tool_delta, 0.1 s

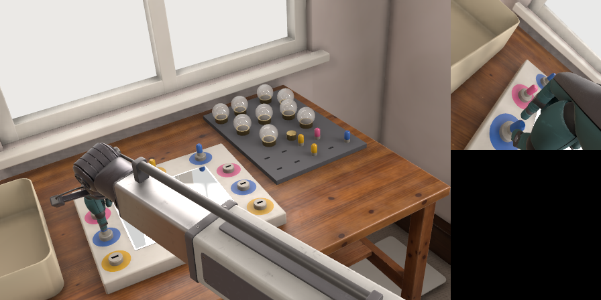R -337 701 853, 0 100 0, -42 0 91, 1, tips 15 33 122, 15 66 123, 7 33 75, -8 30 67, -17 30 60. Base. Camera 1566, -5 54 84, 100 10 0

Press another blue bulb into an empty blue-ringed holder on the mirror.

R499506487500500500510t500493499i499505501m500501503r500501507l500500507
